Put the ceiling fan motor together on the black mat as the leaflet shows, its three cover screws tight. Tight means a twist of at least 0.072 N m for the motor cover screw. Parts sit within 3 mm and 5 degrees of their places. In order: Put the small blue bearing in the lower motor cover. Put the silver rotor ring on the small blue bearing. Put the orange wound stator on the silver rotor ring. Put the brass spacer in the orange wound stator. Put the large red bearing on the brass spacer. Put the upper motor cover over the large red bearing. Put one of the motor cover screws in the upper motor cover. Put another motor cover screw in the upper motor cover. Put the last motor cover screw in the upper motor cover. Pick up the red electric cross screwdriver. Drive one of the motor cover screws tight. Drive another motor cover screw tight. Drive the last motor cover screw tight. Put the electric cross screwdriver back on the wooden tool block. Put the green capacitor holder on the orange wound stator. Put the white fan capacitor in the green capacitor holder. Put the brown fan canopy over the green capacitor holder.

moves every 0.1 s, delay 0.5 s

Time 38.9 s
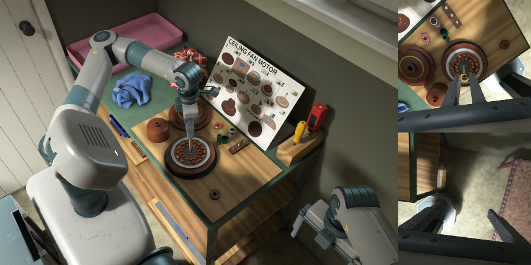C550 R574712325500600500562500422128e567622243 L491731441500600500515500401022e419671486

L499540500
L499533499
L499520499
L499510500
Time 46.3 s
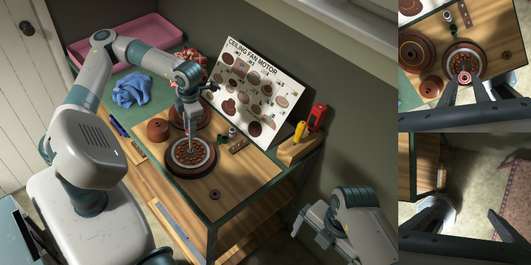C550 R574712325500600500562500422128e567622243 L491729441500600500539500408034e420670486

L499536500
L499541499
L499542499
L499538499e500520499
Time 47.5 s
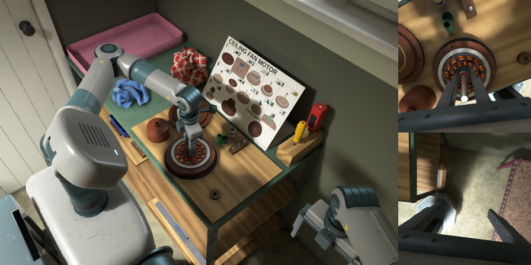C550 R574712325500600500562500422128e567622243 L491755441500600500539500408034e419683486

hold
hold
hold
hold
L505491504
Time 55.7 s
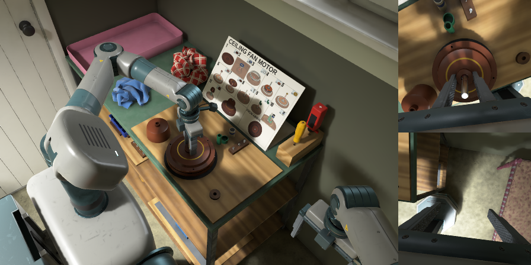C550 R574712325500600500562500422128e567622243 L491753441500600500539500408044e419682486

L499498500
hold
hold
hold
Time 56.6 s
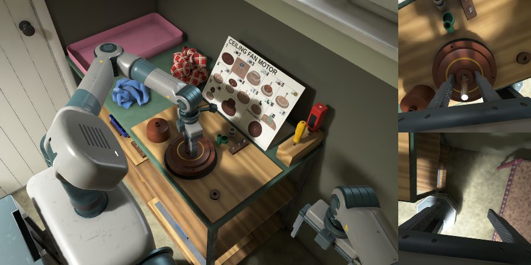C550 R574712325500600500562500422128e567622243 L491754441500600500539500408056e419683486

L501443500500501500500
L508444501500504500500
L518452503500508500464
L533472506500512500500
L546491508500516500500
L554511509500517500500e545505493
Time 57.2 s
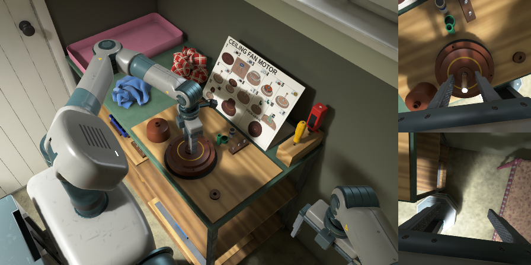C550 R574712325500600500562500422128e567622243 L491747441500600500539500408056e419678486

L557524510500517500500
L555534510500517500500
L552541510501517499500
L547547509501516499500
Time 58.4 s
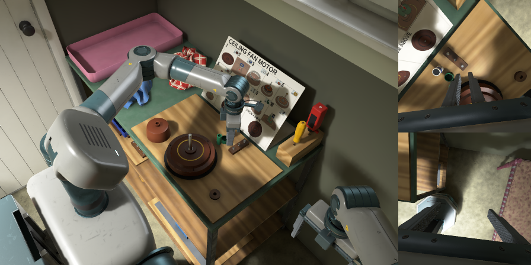C550 R574712325500600500562500422128e567622243 L529752448499600499496499400020e451682479

hold
hold
L499504500
L499508500
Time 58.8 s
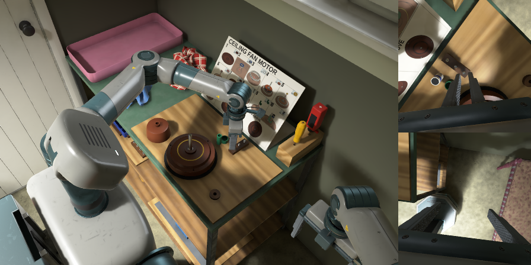C550 R574712325500600500562500422128e567622243 L532757448500600500492500400020e452685478

L498511500
L499510500
L499507500
hold
hold
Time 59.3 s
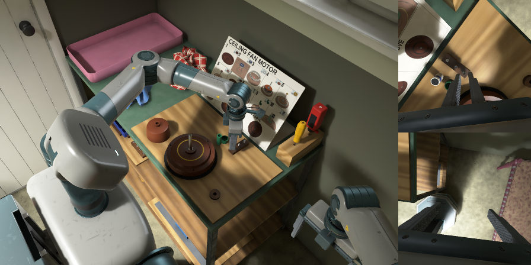C550 R574712325500600500562500422128e567622243 L532758448500600500492500400020e452685478

hold
L498499500500500500480
hold
hold
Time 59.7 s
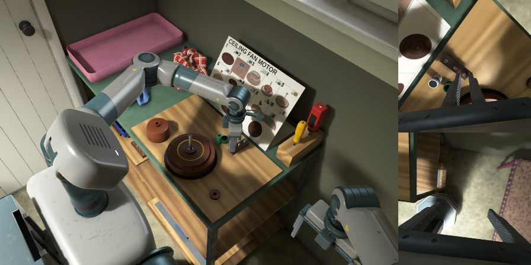C550 R574712325500600500562500422128e567622243 L532761448500600500492500400020e452687478

L499499500
hold
hold
L498491500
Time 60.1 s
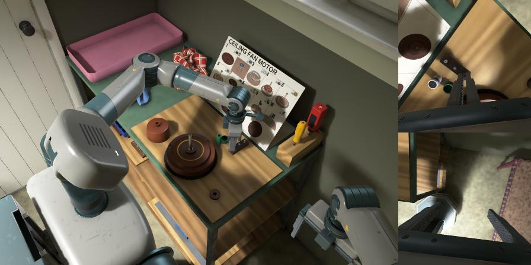C550 R574712325500600500562500422128e567622243 L532762448500600500492500400008e452687478

L496483501
L487472504500501500500
L475466508
L460467512499503500500
L448472513499503501500
L440480513499504501500e445486515
L436486511500503501500
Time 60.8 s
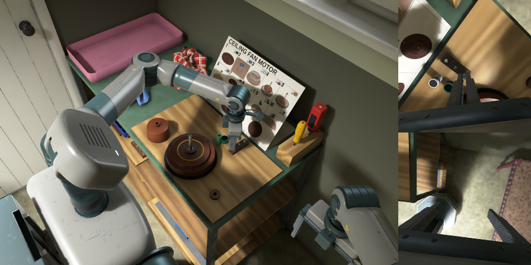C550 R574712325500600500562500422128e567622243 L532760448500600500492500400008e452686478

L434492507500503501500
L434495502500503501500
L433499496499504501500
L434502492499504501500
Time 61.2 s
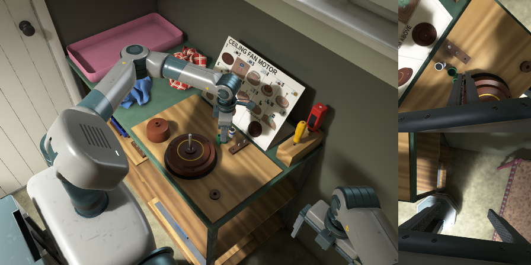C550 R574712325500600500562500422128e567622243 L521749452501600500490500401008e441681482

L436506487499504501500
L440510485500503501500
L452513487500503501500
L466514490
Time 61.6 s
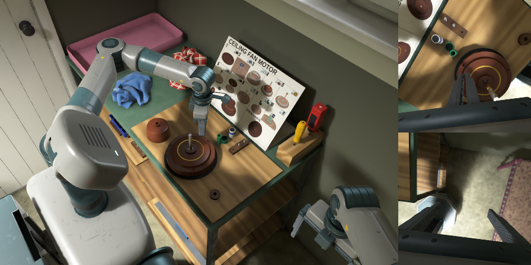C550 R574712325500600500562500422128e567622243 L500746455501600500486500401008e420678486

L482510494
L492505497
hold
L498500499
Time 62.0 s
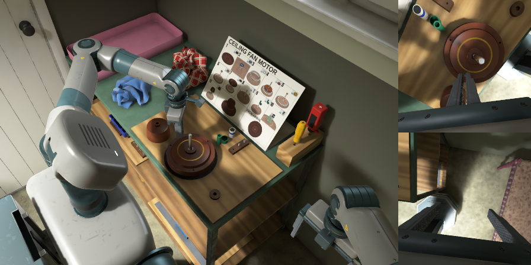C550 R573711325500600500562500422128e567622243 L478747452501600500481500402008e400679486

hold
hold
hold
hold
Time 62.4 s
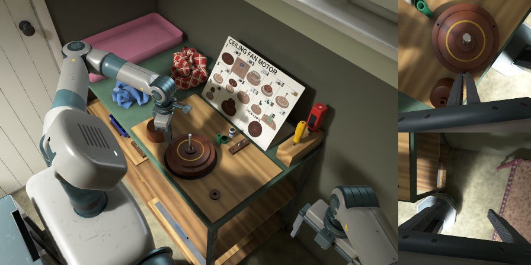C550 R573711325500600500562500422128e567622243 L470751450500600500480500402008e393681485

L500500500
L500503499
L500505499
L500507499
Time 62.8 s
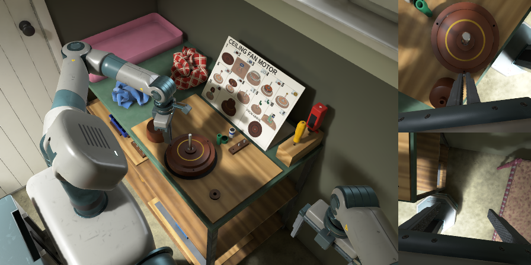C550 R574712325500600500562500422128e567622243 L469751449500600500480500402008e392681485

L500506500e502501500
L500506500e502501500
L499506499e502500500
L499507499
L499507499
L500505499
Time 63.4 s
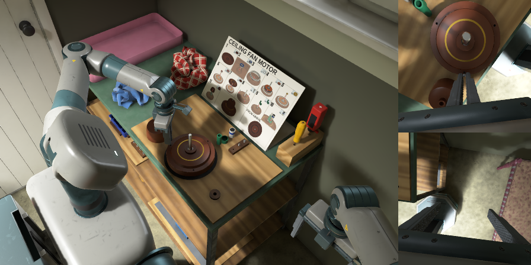C550 R574712325500600500562500422128e567622243 L469753449500600500480500402008e393681485

hold
hold
hold
L499499499500501500510
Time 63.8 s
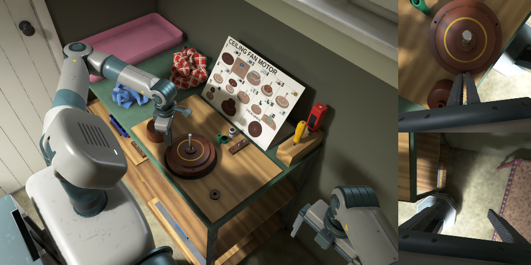C550 R573712325500600500562500422128e567622243 L469755449500600500480500402008e393682485

L499499499500501500508
hold
hold
hold
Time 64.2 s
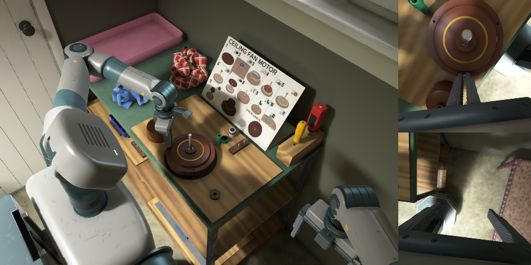C550 R573711325500600500562500422128e567622243 L470757449500600500480500402008e393682485

L500499500
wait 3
L503489501500499499500
L510480503500497499500
L525476508500494500500
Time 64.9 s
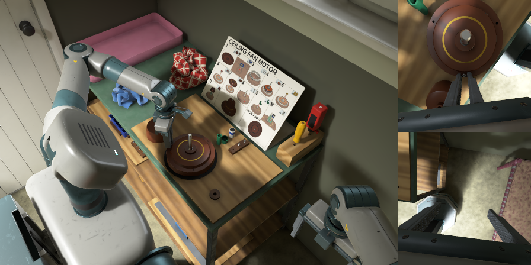C550 R574712325500600500562500422128e567622243 L469757449500600500479500402016e393682485

L541479512500491500504
L555486516500490500500
L562491516500489500500e558495503
L565496514500489500500
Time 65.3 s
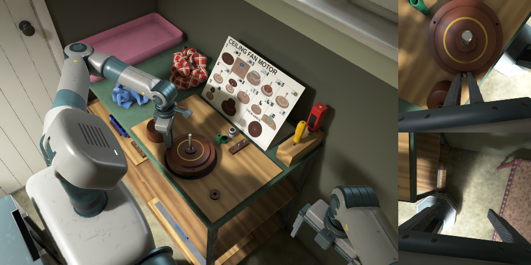C550 R574712325500600500562500422128e567622243 L470755450500600500480500402016e393682485

L566499511501489500500
L566502506501490499500
L567504502501490499500
L567506498501490499500
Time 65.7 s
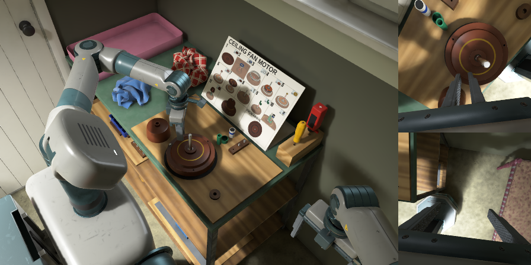C550 R574712325500600500562500422128e567622243 L484749454500600499489499401020e403680486

L567509495501489499500
L565512492501489499500
L561514490501489499500
L549516491501491499500
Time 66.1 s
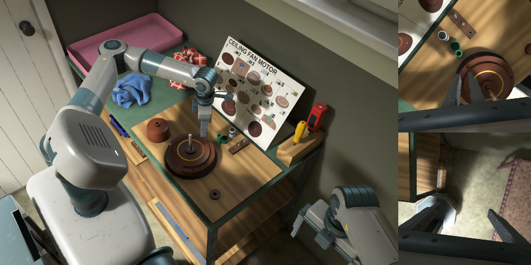C550 R574712325500600500562500422128e567622243 L506749457499600499502499400020e424679486

L535516493501493498500
L518512496
L507506498500498499500
hold
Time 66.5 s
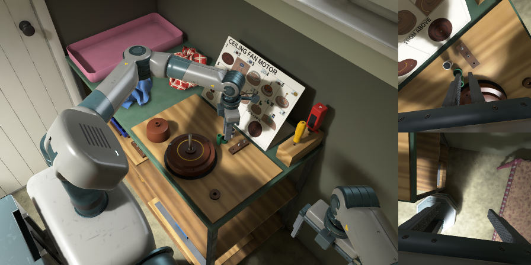C550 R574712325500600500562500422128e567622243 L529752455499600499514500401020e445682481

hold
hold
L499504500
L499509500
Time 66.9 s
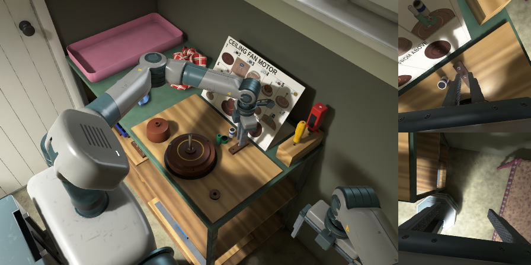C550 R574712325500600500562500422128e567622243 L541757453500600500522500402020e458685475

L498512500
L499511500500500499500
hold
L498503500
hold
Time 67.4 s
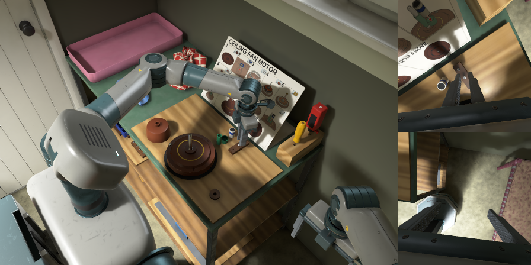C550 R574712325500600500562500422128e567622243 L541758453500600500522500402020e459685475

hold
hold
L499499500500500500480
hold
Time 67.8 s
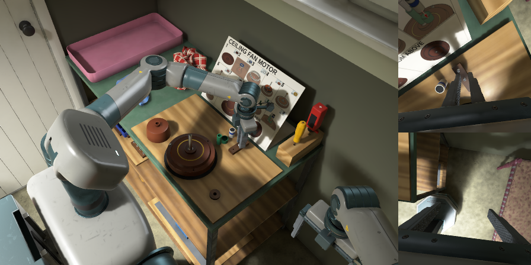C550 R574712325500600500562500422128e567622243 L541761453500600500522500402020e459687475

hold
hold
hold
hold
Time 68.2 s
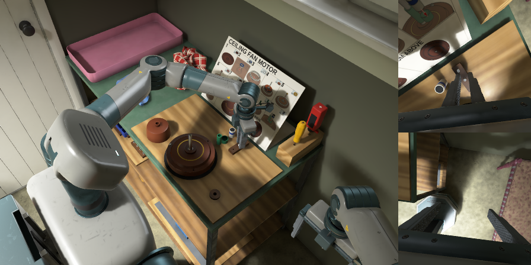C550 R574712325500600500562500422128e567622243 L541762453500600500522500402020e458687475

L497493499500499500500
L493487497500497500500
L480482491500492500500
L465481486500487500500
L451480487500482500500e464488516
L442480492500479500500
L440483505499478501500
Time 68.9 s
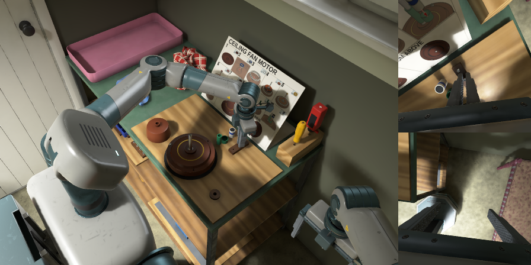C550 R574712325500600500562500422128e567622243 L541761453500600500522500403008e458687475

L442487515499478501500
L455493519499482501500
L469498516499487501500
L483501509500493501500
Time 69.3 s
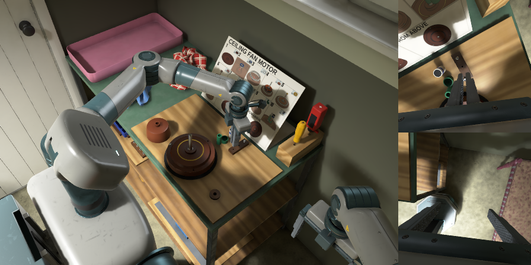C550 R574712325500600500562500422128e567622243 L532756450501600501534500406008e451684478

hold
hold
L499499500500499500500
hold
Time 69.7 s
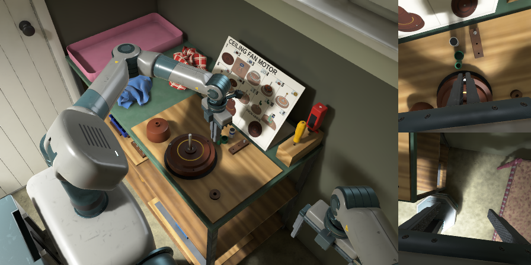C550 R574712325500600500562500422128e567622243 L513751453501600500556500417008e434681484

hold
hold
hold
L499502500
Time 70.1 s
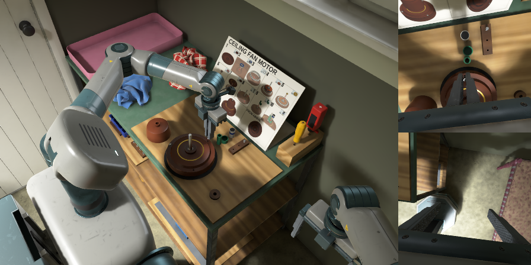C550 R574712325500600500562500422128e567622243 L509751455500600500561500421008e430682485

L498504500
L498506500
L499506500
L499507499
L499507499
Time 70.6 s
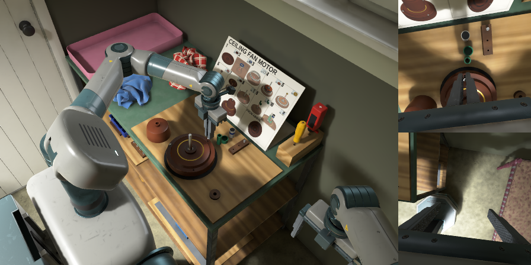C550 R574712325500600500562500422128e567622243 L509751455500600500562500422008e429682485

L499507499
L499506500
L499499500
hold
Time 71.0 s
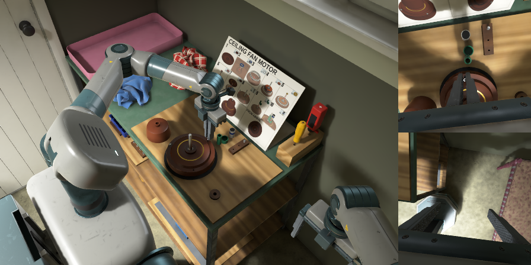C550 R574712325500600500562500422128e567622243 L509753456500600500562500422008e429683485

hold
hold
hold
hold
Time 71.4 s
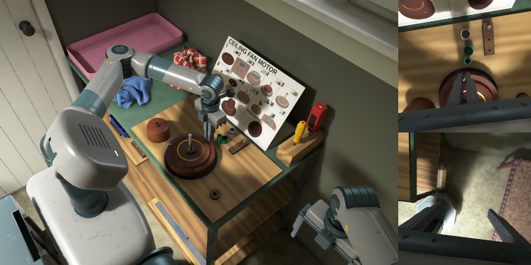C550 R573711325500600500562500422128e567622243 L509755455500600500562500422008e429684485

L499496499
L499493499
L500490499
L499490499
hold
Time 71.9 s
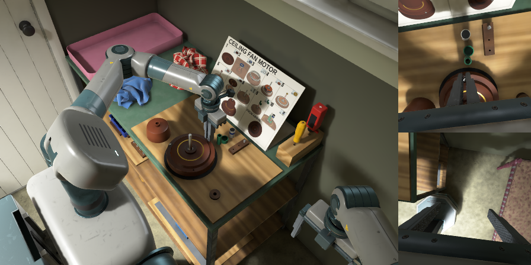C550 R574712325500600500562500422128e567622243 L509755456500600500562500422008e429684485

L499496500
hold
hold
hold
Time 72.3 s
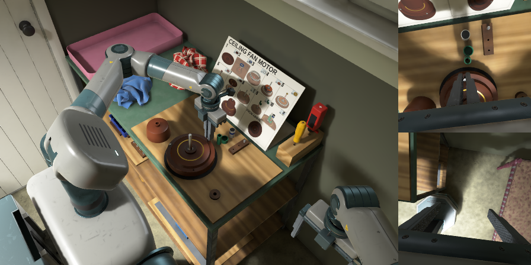C550 R574712325500600500562500422128e567622243 L509753455500600500562500422008e429683485

hold
L499502499
L499504499
L499506499
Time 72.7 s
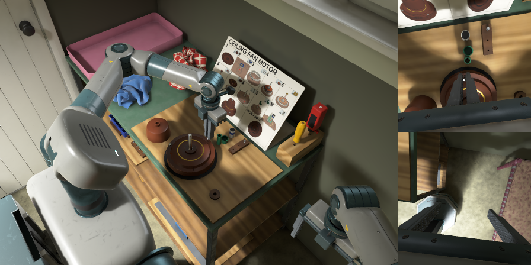C550 R574712325500600500562500422128e567622243 L509752455500600500562500422008e429682485

L499507500
L499507500
L499507500
L499506499
L499506499
L499499500
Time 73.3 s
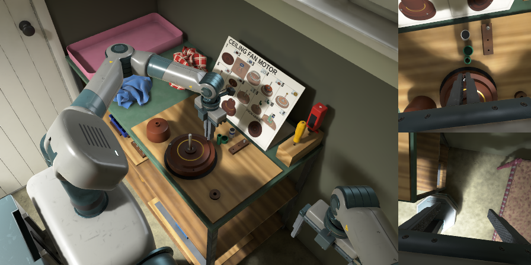C550 R574712325500600500562500422128e567622243 L509753455500600500562500422008e429683485

hold
hold
hold
hold
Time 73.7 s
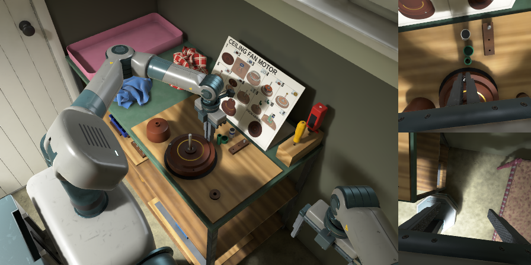C550 R574711325500600500562500422128e567622243 L509755455500600500562500422008e429684485

L499499499
L499497499
L499495499
L500491499
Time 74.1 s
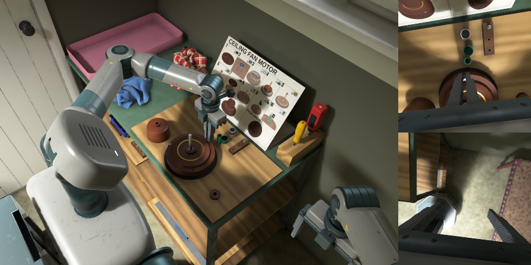C550 R574712325500600500562500422128e567622243 L509755455500600500562500421008e429684485

L499490499
L499491499
hold
L499497500
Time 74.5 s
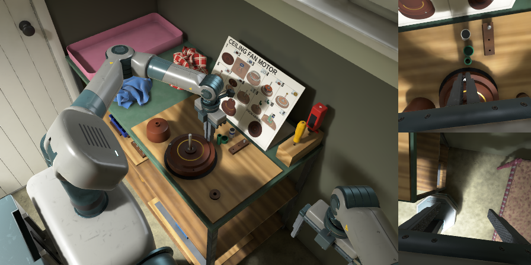C550 R574712325500600500562500422128e567622243 L509755455500600500562500422008e429684485

hold
hold
L499501500
L499503500
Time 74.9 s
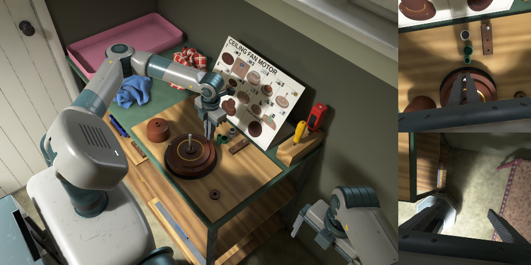C550 R574712325500600500562500422128e567622243 L509752455500600500562500422008e429683485

L499505500
L499506500
L499507500
L499507500
L500506500
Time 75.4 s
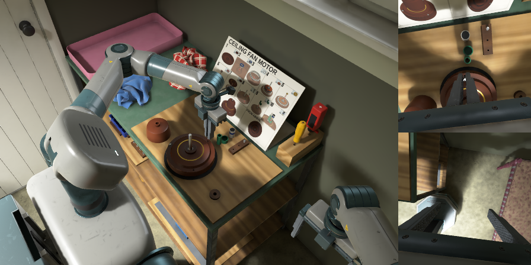C550 R574712325500600500562500422128e567622243 L509751455500600500562500422008e429682485

L500506499
L499499500
hold
hold
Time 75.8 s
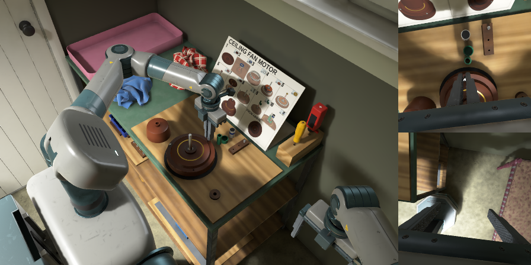C550 R574712325500600500562500422128e567622243 L509754455500600500562500422008e429683485

hold
hold
L499499499
hold
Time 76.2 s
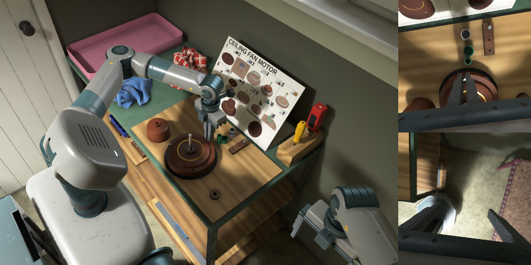C550 R573711325500600500562500422128e567622243 L509755456500600500562500422008e429684485

L500497499
L500494499
L500491499
L499490499
L499492499
L499495500
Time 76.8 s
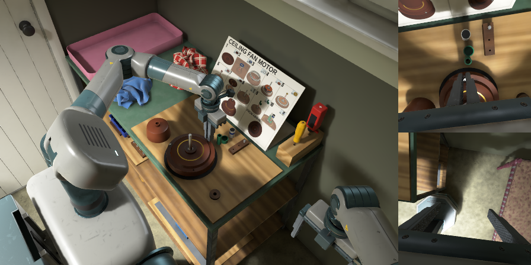C550 R574712325500600500562500422128e567622243 L509755456500600500562500422008e429684485

hold
hold
hold
hold
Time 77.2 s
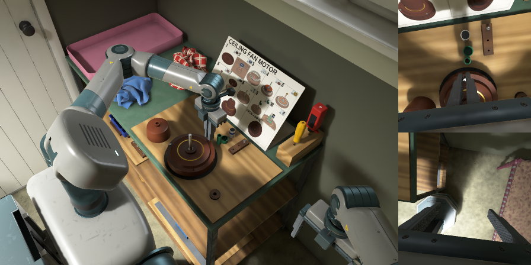C550 R574712325500600500562500422128e567622243 L509753455500600500562500422008e429683485

L499502499
L498504499
L498507500
L499507500
L499507500
L499506500
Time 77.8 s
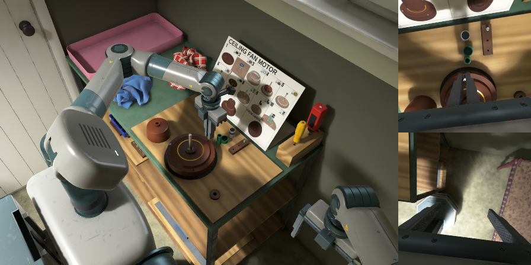C550 R574712325500600500562500422128e567622243 L509752455500600500562500422008e429683485

L499506499
L499506499
L499499500
hold
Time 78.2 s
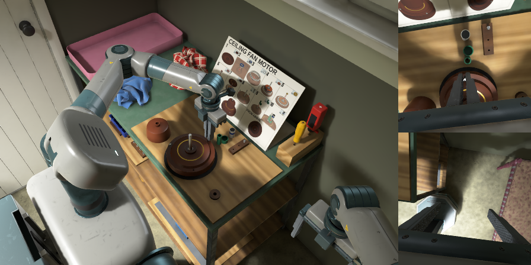C550 R574712325500600500562500422128e567622243 L509754455500600500562500422008e429684485

hold
hold
hold
L499499499
